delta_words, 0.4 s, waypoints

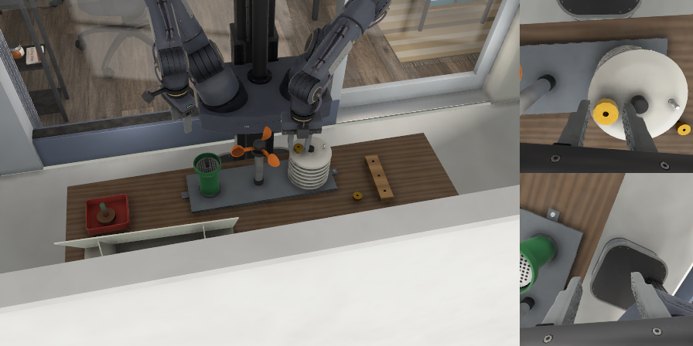R -218 1089 1092, 0 100 0, -63 0 78, 55. L 126 1124 1033, -1 100 0, 100 1 7, 37. Base. Camera 1262, 1 77 64, 100 -1 0

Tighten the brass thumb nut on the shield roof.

R right 0 L right 0 ccw 55 B500500500
